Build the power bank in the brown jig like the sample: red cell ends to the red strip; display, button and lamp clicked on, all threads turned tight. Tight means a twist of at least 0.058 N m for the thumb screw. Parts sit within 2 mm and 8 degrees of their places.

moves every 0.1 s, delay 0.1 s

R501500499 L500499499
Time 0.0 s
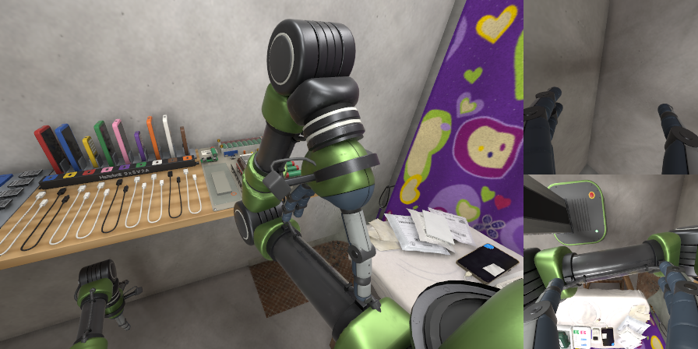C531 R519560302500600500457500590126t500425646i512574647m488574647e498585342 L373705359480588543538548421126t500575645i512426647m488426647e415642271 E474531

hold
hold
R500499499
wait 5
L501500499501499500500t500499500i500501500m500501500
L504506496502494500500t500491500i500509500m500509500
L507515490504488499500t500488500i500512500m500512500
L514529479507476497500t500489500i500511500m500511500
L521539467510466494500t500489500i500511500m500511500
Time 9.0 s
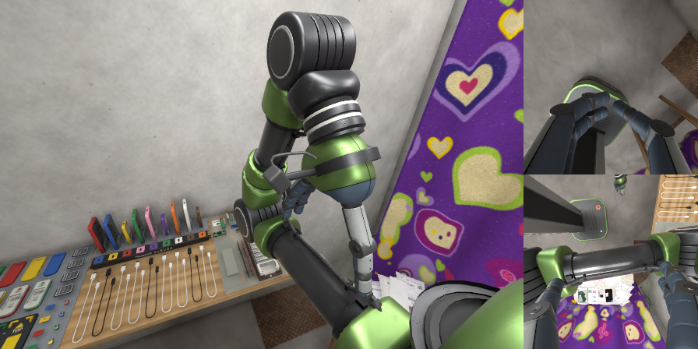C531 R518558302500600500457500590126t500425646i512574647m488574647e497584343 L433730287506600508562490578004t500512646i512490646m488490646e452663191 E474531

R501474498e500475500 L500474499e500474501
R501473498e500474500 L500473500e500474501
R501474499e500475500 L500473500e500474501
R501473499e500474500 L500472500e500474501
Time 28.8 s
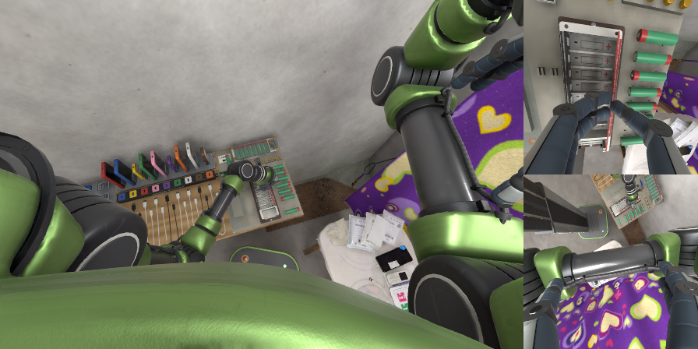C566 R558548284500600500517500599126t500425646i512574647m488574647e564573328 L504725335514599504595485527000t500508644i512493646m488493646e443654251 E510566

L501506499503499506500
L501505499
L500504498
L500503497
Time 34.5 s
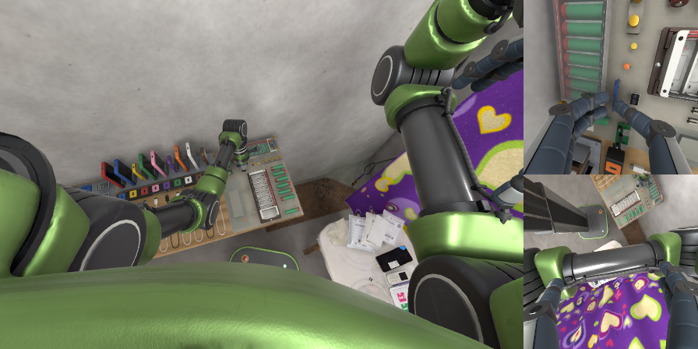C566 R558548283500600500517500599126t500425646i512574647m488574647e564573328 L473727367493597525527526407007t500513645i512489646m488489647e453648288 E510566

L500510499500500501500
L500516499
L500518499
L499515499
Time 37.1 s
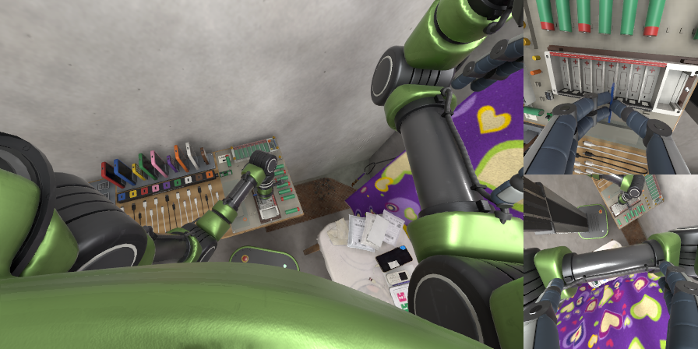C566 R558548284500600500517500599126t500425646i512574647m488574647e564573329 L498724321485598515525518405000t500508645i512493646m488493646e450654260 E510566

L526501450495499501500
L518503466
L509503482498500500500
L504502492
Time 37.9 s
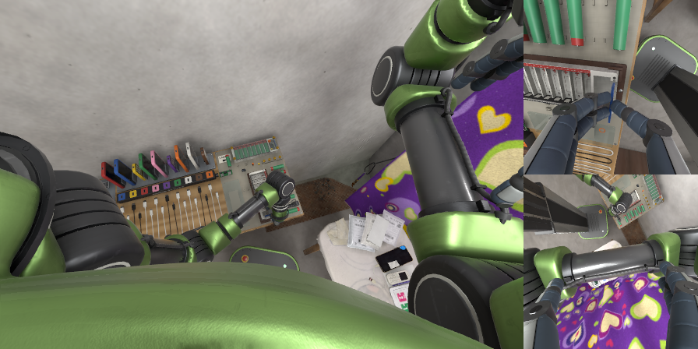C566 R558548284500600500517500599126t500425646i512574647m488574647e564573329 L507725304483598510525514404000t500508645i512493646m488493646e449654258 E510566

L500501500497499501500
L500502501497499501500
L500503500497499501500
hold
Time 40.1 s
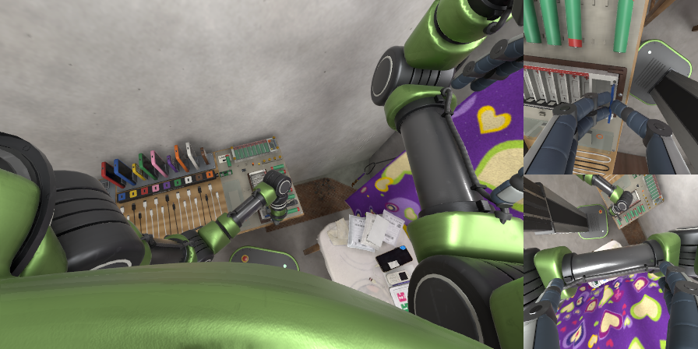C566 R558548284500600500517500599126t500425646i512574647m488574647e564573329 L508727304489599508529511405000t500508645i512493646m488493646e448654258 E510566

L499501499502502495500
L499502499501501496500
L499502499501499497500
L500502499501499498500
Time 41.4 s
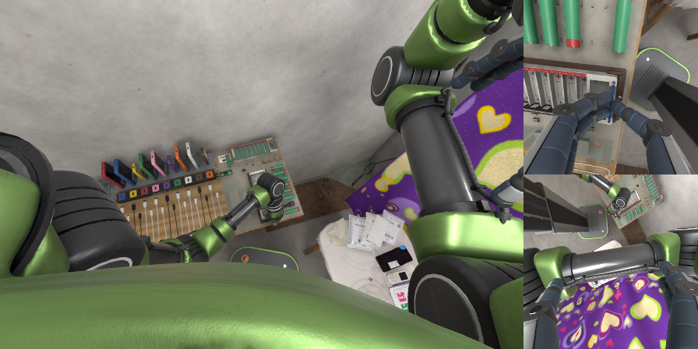C566 R558548284500600500517500599126t500425646i512574647m488574647e564573329 L507730304495599509528510404000t500508645i512493646m488492646e446654255 E510566

L500506499
hold
L500502499
hold
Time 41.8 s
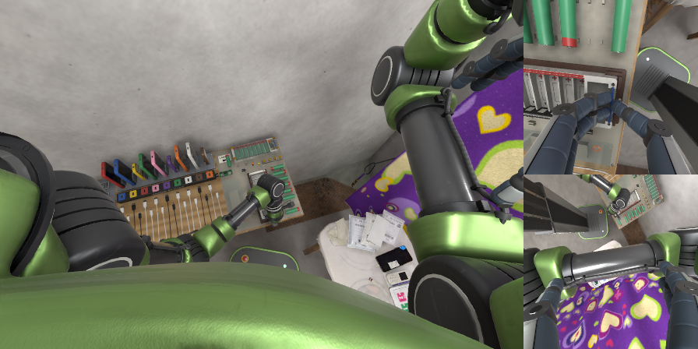C566 R558548284500600500517500599126t500425646i512574647m488574647e564573329 L507732304495599509528510404000t500509645i512493646m488493646e446654256 E510566

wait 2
L500499499t500497499i500503499m500503499
L500497499t500499500i500501500m500501500
L500493499t500501500i500498500m500498500
L502488500t500503500i500497500m500497500
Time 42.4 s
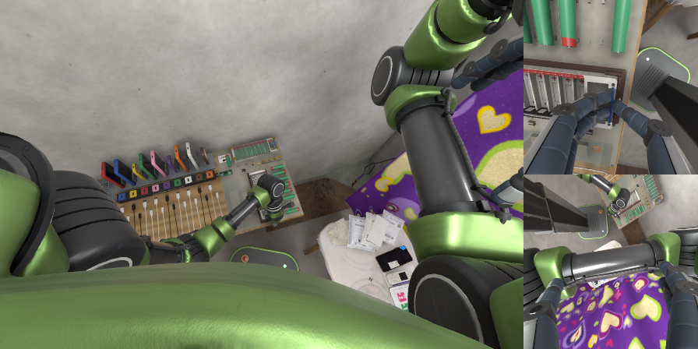C566 R558548284500600500517500599126t500425646i512574647m488574647e564573329 L507731304495599509528510404002t500510645i512491646m488492647e446654256 E510566

L515485503501500500500t500504500i500496500m500496500
L531484507t500508500i500492500m500492500
L550490512502501499500m500492500
L561497514502501499500
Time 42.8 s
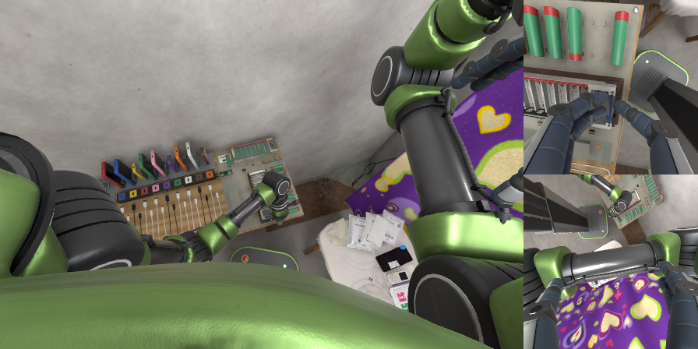C566 R558548284500600500517500599126t500425646i512574647m488574647e564573329 L518727307495599511527511404016t500518645i512484646m488484646e451654260 E510566

L555503512t500502500i500497500
L540505508
L521504504501500499500
hold
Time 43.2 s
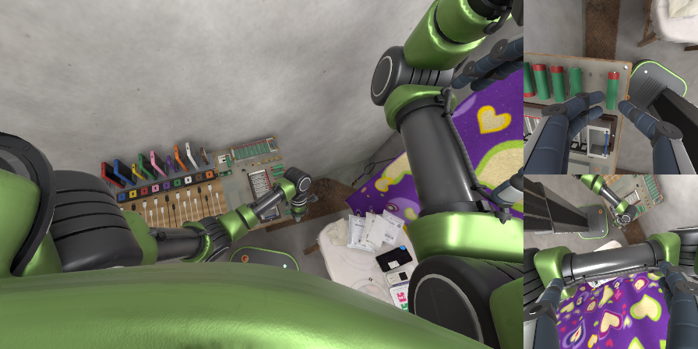C566 R558548284500600500517500599126t500425646i512574647m488574647e563573328 L531728310496599512527513404020t500519645i512482646m488482647e461651268 E510566

hold
hold
hold
hold
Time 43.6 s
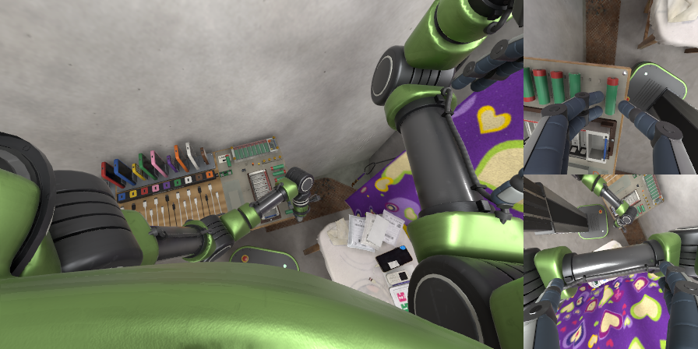C566 R558548284500600500517500599126t500425646i512574647m488574647e564573329 L532728310496599512527513405020t500519645i512482646m488482647e462651268 E510566

L499504500
L498509500
L498515500
L498518500499499499500
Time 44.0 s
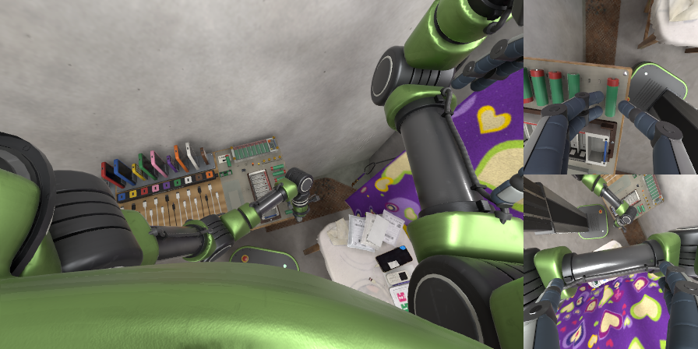C566 R558548284500600500517500599126t500425646i512574647m488574647e564573329 L531731310496599512527513405020t500519645i512482646m488482647e462651268 E510566

L498515500
L498511500
L499505499
hold
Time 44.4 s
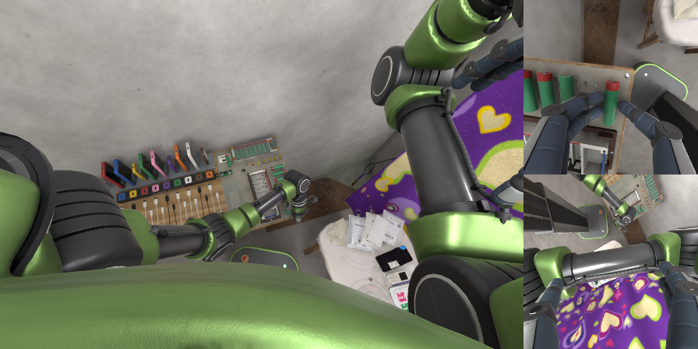C566 R558548284500600500517500599126t500425646i512574647m488574647e564573329 L531735310497599511528511405020t500519645i512482646m488482647e463651269 E510566

hold
Lt500496500i500503500m500504500
Li500504500m500505500
Lt500496500m500505500
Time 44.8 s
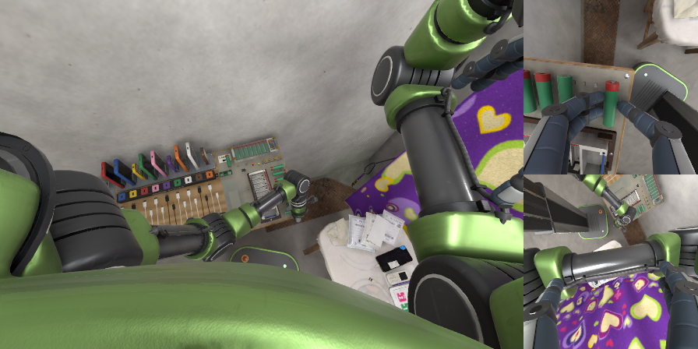C566 R558548284500600500517500599126t500425646i512574647m488574647e564573329 L531735310497599511528512405016t500516645i512484646m488484647e463651269 E510566

Lt500499500i500499500m500501500
Lt500496498i500502499m500503498
Lt500493497i500505498m500506497
L499499499t500492497i500506498m500507497
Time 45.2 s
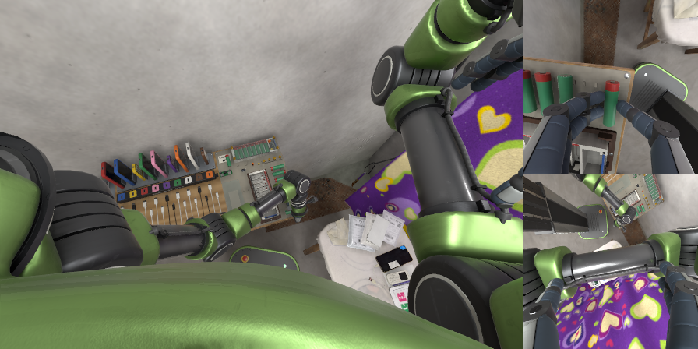C566 R558548284500600500517500599126t500425646i512574647m488574647e564573329 L531735310497599511528512405014t500515645i512484646m488484646e463651269 E510566

L499493499i500506498
L498487500501500500500i500506498m500507498
L494479506
L486476513503500501500
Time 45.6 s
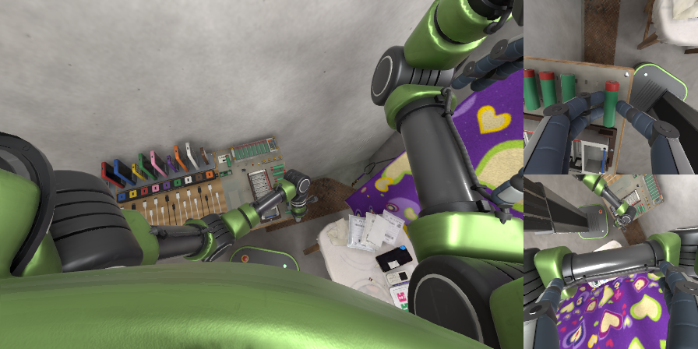C566 R558548284500600500517500599126t500425646i512574647m488574647e564573329 L530731311497599512528512405013t500515645i512484646m488485647e462651268 E510566

L473479527505500502500
L461486539508500503500
L453492548509500503500
L449495552510500503500
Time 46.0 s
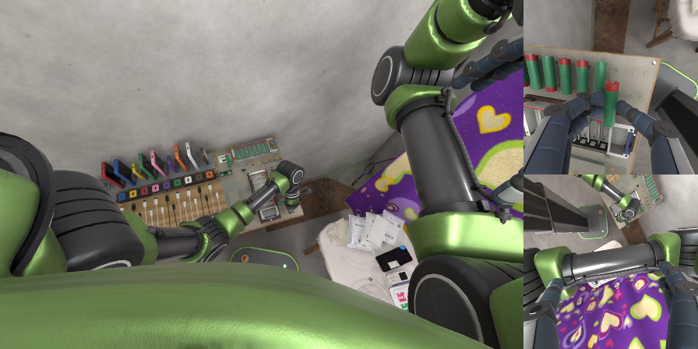C566 R558548284500600500517500599126t500425646i512574647m488574647e564573329 L519726322495598519527520406013t500515645i512484646m488485647e458652268 E510566

L447497553510500503500
L447497553510500503500
L450498551510500503500
L455500546509500503500
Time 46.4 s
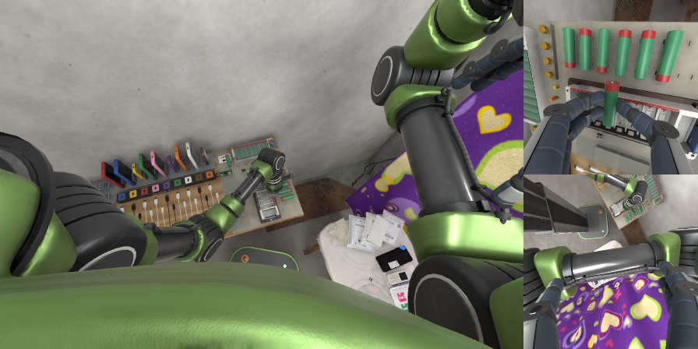C566 R558548284500600500517500599126t500425646i512574647m488574647e564573329 L500726343492595531527532409013t500515645i512484646m488485647e455652269 E510566

L467503534507500503500
L479505521505500502500
hold
hold
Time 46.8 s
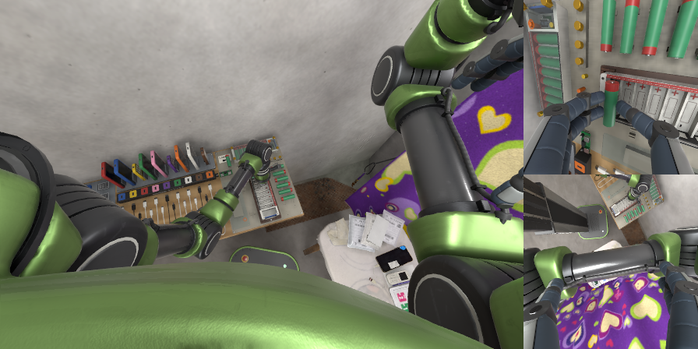C566 R558548283500600500517500599126t500425646i512574647m488574647e564573328 L493727350490593535526537411013t500515645i512484646m488485647e454652271 E510566

L499500500
hold
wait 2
L500501499
L500504498500501500500
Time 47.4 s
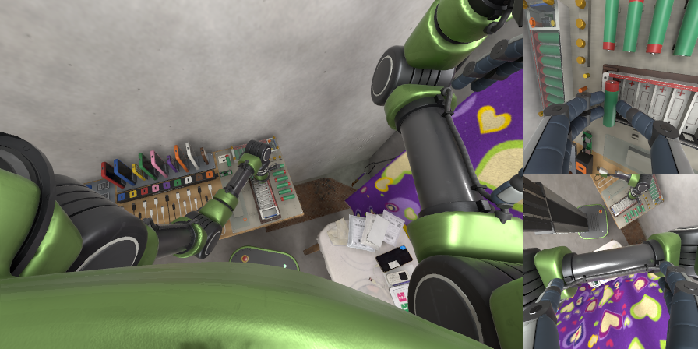C566 R558548284500600500517500599126t500425646i512574647m488574647e564573329 L493727350490593536526537411013t500515645i512484646m488485647e454652271 E510566

L501507498
L501509498
L500507499
L500505499
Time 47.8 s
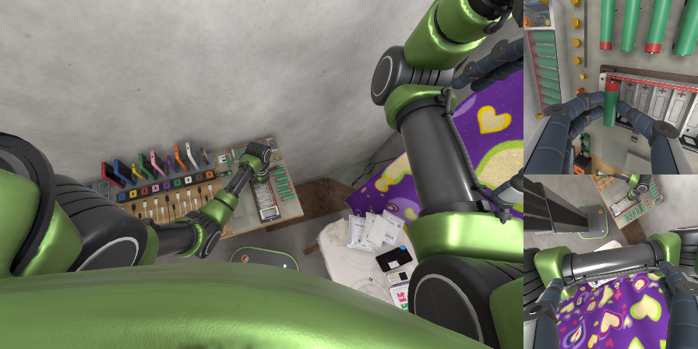C566 R558548283500600500517500599126t500425646i512574647m488574647e564573329 L493730350490593536525537411013t500515645i512484646m488485647e454652272 E510566

hold
hold
hold
Lt500497499i500503499m500504499
Lt500501500i500501500m500501500
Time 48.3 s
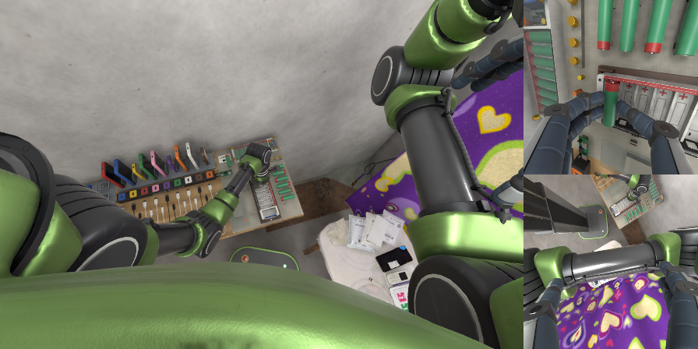C566 R558548284500600500517500599126t500425646i512574647m488574647e564573329 L493731350490593536525537411013t500515645i512484646m488485647e454652272 E510566

Lt500502500i500498500m500499500
Lm500498500
hold
hold
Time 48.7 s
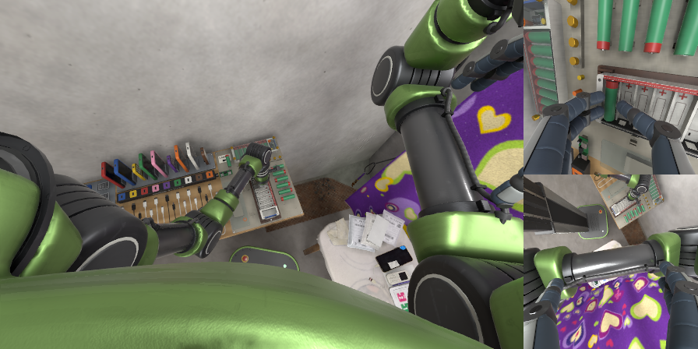C566 R558548284500600500517500599126t500425646i512574647m488574647e564573329 L493731350490593536525537411016t500517645i512483646m488484646e454652272 E510566

L500497499
L501491498499500500500m500499500
L509486491498500500500t500501500m500499500
L523484481495500499500
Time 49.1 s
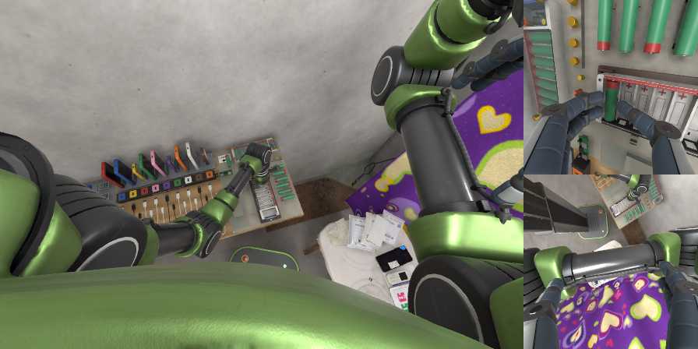C566 R558548284500600500517500599126t500425646i512574647m488574647e564573328 L493729350490593535525537410017t500517645i512482646m488483646e454652271 E510566

L540488469492500498500t500502500
L554494460489500497500
L562499455487500496500
L565501454486500495500
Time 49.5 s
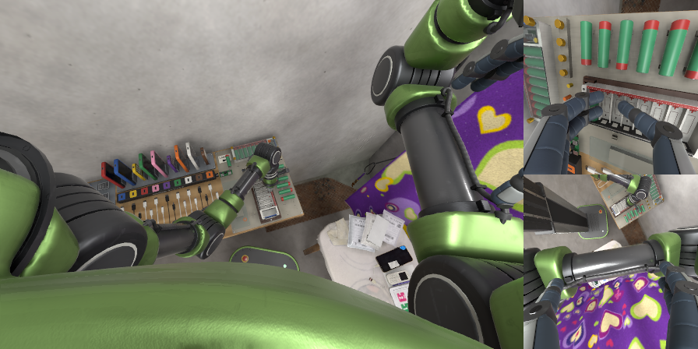C566 R558548284500600500517500599126t500425646i512574647m488574647e564573329 L510726338493597525526526407020t500519645i512482646m488482647e458651272 E510566

L557503459488500496500
L542505469491500497500
L525505480494500498500
hold
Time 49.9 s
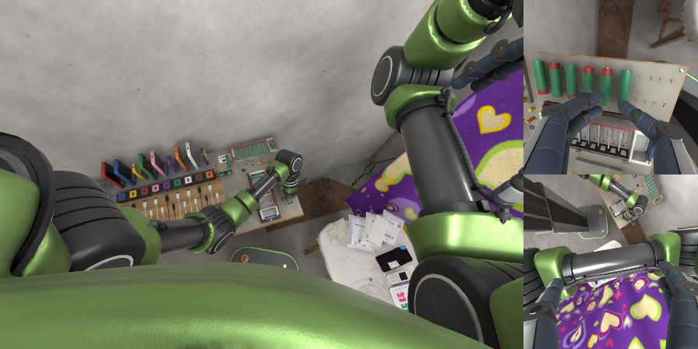C566 R558548284500600500517500599126t500425646i512574647m488574647e564573329 L526728326496599513526514405020t500519645i512482646m488482647e465650275 E510566

hold
hold
hold
hold
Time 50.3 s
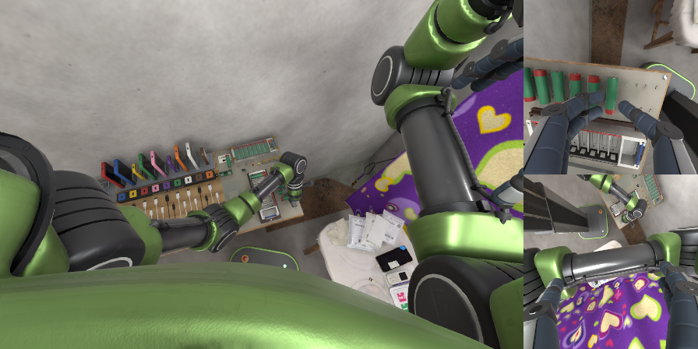C566 R558548283500600500517500599126t500425646i512574647m488574647e564573329 L527728325496599512527512404020t500519645i512482646m488482647e465649275 E510566

L499505499500499499500
L499510499
L498516500
L498518500500499500500
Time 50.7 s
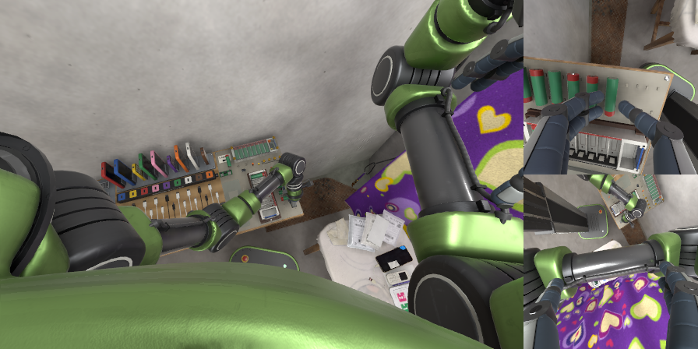C566 R558548284500600500517500599126t500425646i512574647m488574647e564573329 L527731325497599512528512405020t500519645i512482646m488482647e466649276 E510566

L498516500
L499511499
L499505499
hold
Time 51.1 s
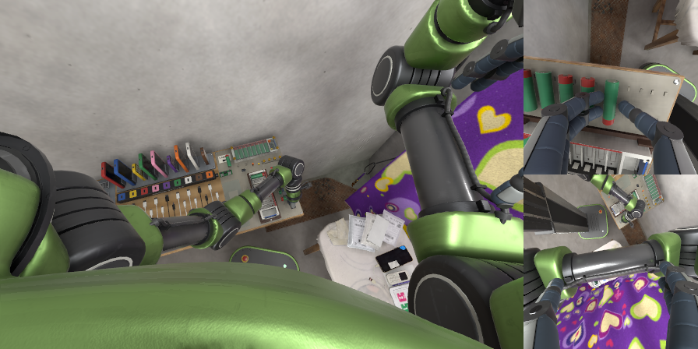C566 R558548283500600500517500599126t500425646i512574647m488574647e564573329 L527735325497599512528512405019t500519645i512483646m488483646e467649277 E510566

L499501499t500500501i500499501
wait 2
Lm500499501
Lt500495500i500505500m500499500
hold
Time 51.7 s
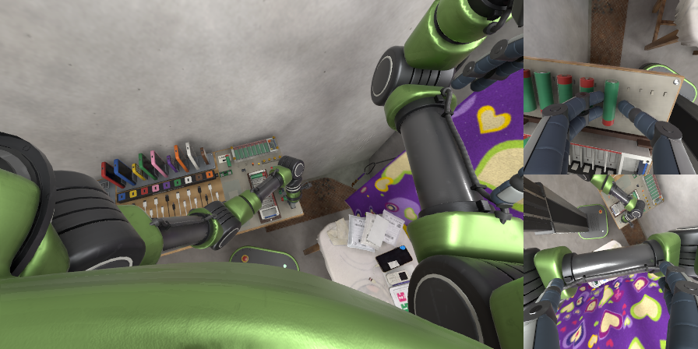C566 R558548284500600500517500599126t500425646i512574647m488574647e564573329 L527735325497599512528512405019t500518646i512483647m488482647e467649277 E510566

L499501500t500494500i500499500
Lt500499499i500502499
Lt500496499i500504499m500502500
Lt500494497i500508498m500505499
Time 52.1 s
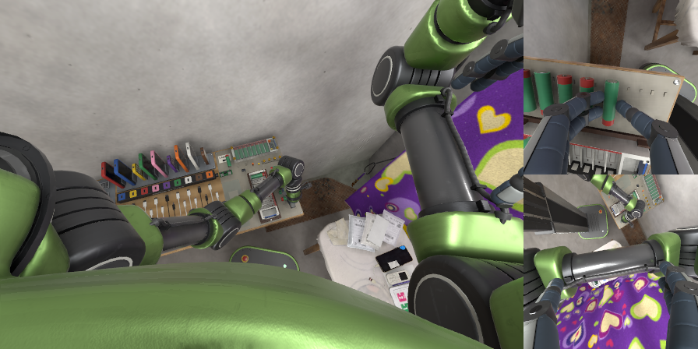C566 R558548284500600500517500599126t500425646i512574647m488574647e564573329 L527735325497599512528512405015t500515646i512484647m488483646e467649277 E510566

Lt500491496i500509497m500506498
hold
L499497499500501500500t500492497
L499490499499502500500
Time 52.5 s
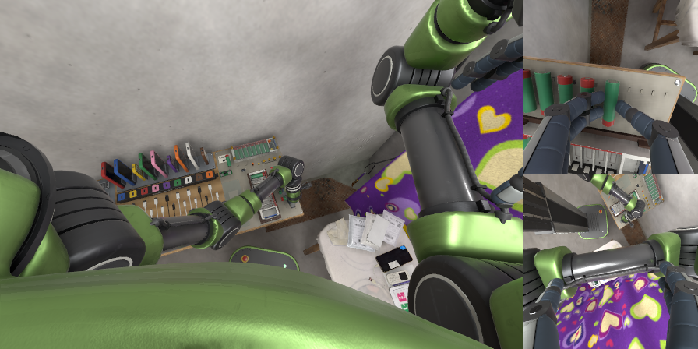C566 R558548284500600500517500599126t500425646i512574647m488574647e564573329 L527735325497599512528512405013t500514645i512485647m488484646e467649277 E510566

L496484498500512498500
L492481497501528496500
L486484494504545494500
L482488493506559493500
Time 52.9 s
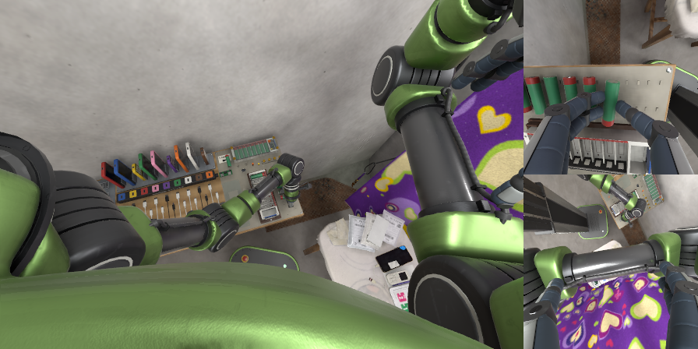C566 R558548283500600500517500599126t500425646i512574647m488574647e564573328 L525730325504599513502513401013t500514645i512485647m488484646e464650274 E510566

L480491492509567494500
L479493491511571496500
L480493491509573499500
L480493492505573503500
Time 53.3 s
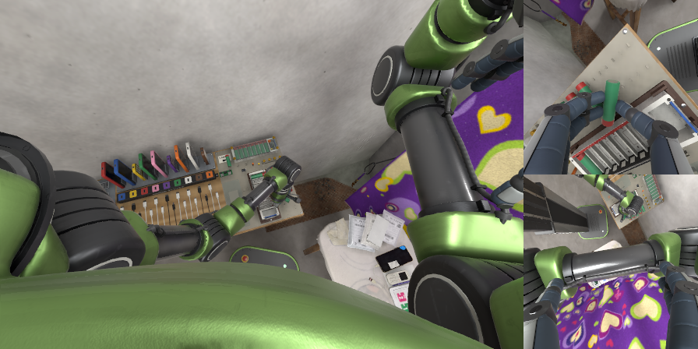C566 R558548283500600500517500599126t500425646i512574647m488574647e564573329 L518728323522597514432525431013t500514645i512485647m488484646e458652267 E510566

L481492493500573507500
L481493494495573508500
L482493494491573507500
L482494494488573503500
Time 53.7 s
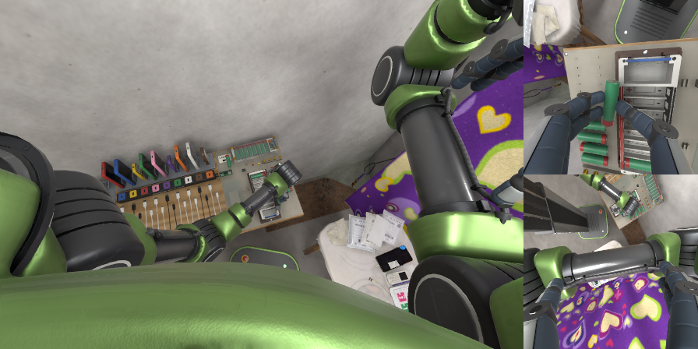C566 R558548284500600500517500599126t500425646i512574647m488574647e564573329 L512725320518598492402519506013t500514645i512485647m488484646e457653266 E510566

L481493493489572497500
L479493493491571490500
L480496493494565485500
L482502494497556483500
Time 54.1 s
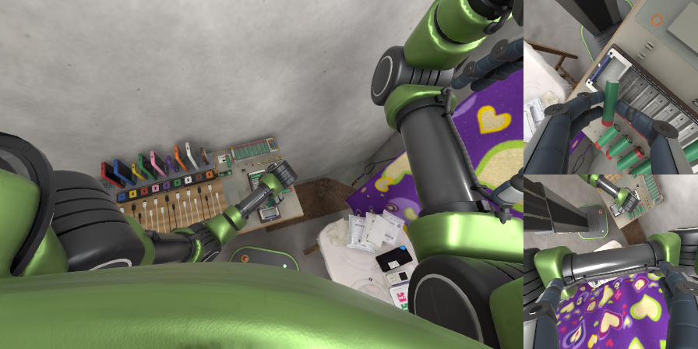C566 R558548283500600500517500599126t500425646i512574647m488574647e564573329 L505723317509594467447532578013t500514645i512485647m488484646e451654261 E510566

L487507496499540485500
L492512497500523491500
L497511499500510496500
hold
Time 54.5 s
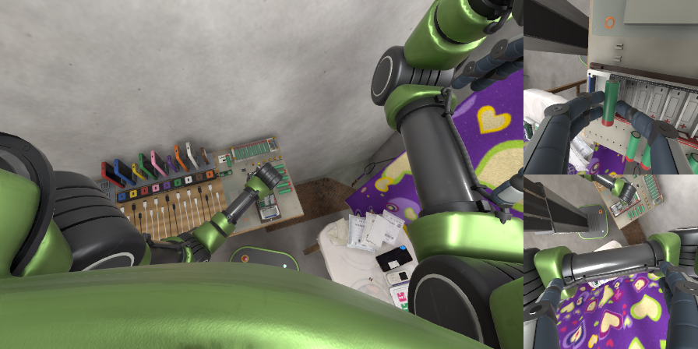C566 R558548284500600500517500599126t500425646i512574647m488574647e564573329 L503727317509593464474537589013t500514645i512485647m488484646e447654257 E510566

hold
L500500499
hold
hold
